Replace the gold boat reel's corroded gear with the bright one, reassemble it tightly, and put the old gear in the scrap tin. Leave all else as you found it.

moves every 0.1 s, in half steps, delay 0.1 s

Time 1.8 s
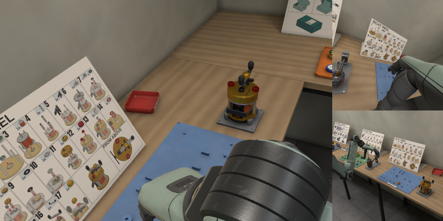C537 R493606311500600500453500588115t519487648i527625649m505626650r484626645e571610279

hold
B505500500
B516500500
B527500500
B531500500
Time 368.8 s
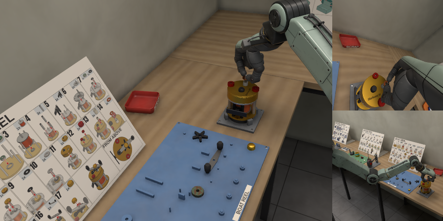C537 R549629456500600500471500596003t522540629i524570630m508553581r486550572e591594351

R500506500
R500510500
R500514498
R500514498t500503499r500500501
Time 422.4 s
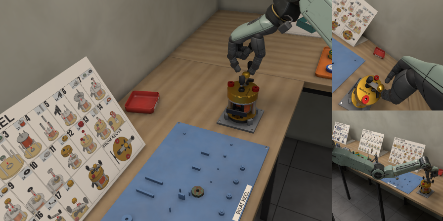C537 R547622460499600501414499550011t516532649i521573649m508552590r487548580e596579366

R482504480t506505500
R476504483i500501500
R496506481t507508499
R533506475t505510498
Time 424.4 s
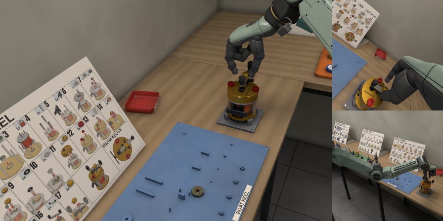C537 R544621455498600501414498550015t518530650i521576650m508552590r487548580e595583363

R548502485t501504499
R532500505t498499501
R514500520t497497501i499498500
R513504526i499496500
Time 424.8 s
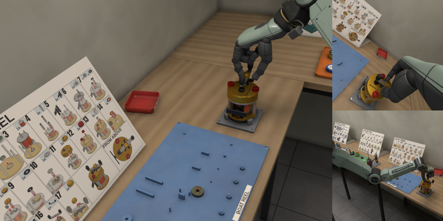C537 R550621452498600501413497550009t522538648i522580650m508552590r487548580e599587360

R520504522i499495500
R524504517i500493499
R502504516i500492499
R462504520i500492498
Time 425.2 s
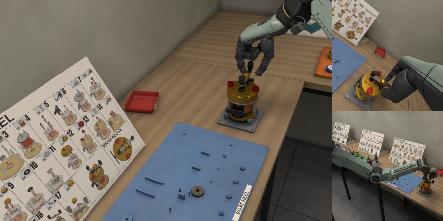C537 R553621457498600501413498550011t519536649i520581651m508552590r487548580e600583363

R448500515i500496499
R468500495i500501500
R486500480i499503501
R490500479t504504499
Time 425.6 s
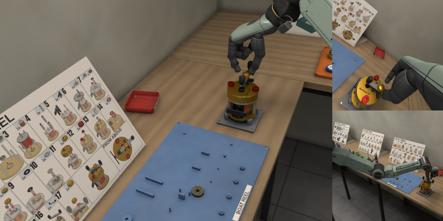C537 R547622459499600501414499550012t516532649i521573650m508552590r487548580e596579366

R484502480t507505499i500502500
R476502483
R479504488t507508499
Rt505510499
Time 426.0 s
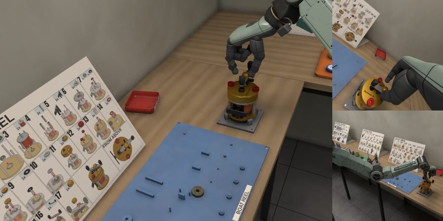C537 R544621455498600501414498550015t518530649i521576650m508552590r487548580e595583363

Rt502507499
R502500502t500504500
Rt498501500
R517500494t497500500
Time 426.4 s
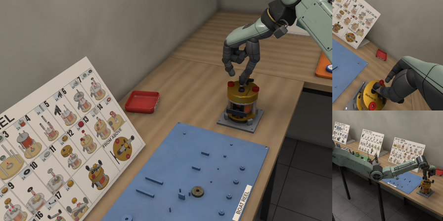C537 R543622455498600501413498550005t524540648i521576650m508552590r487548580e595583362

R544500481t496499500
R550500483t496497500
R530500505t498496500
R514502520
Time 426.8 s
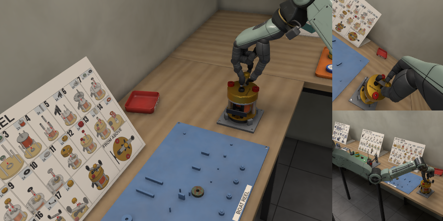C537 R549622452498600501414497550008t520539648i521580651m508552590r487548580e598587360

R514504524i499495499
R518504520i499493499
R525504515
R502504514t500499501i501492499
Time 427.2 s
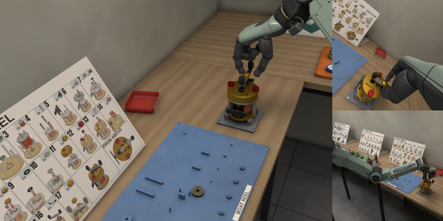C537 R551621456498600501413498550011t520536648i520581651m508552590r487548580e599584363

R461504522i501492498
R448502517
R470500495i500501500
R488500481i499504501
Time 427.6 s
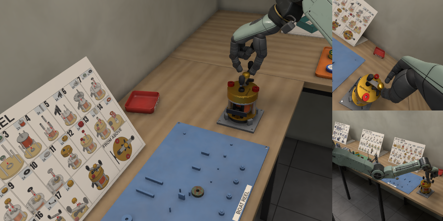C537 R547622460498600500414498550010t518533649i521572649m508552590r487548580e597578366

R488500477t504505499
R482502480t506506499
R476504483i500501500
R494506481t507509498
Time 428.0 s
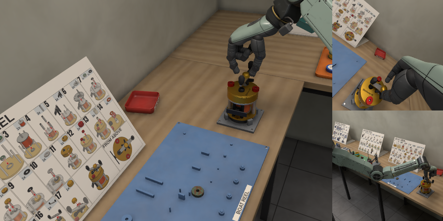C537 R546621456498600501414498550015t516530649i521576650m508552590r487548580e596582363

R531506475t506511498
R548502485t502505499
R534498506t498499500
R516500518t497497501
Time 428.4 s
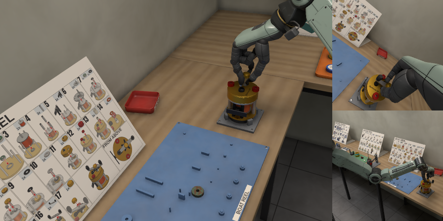C537 R549622452498600501413498550007t523539648i521579650m508552590r487548580e598587360

R514504522t497497501
R520506522i500495499
R524506519i499493499
R504504517i500492499
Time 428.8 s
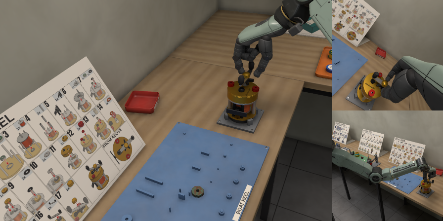C537 R551621456498600501413498550012t520536649i520581651m508552590r487548580e599584363

R462502520i501492499
R446500514i500496499
R468500495i500501500
R488500481i499503500
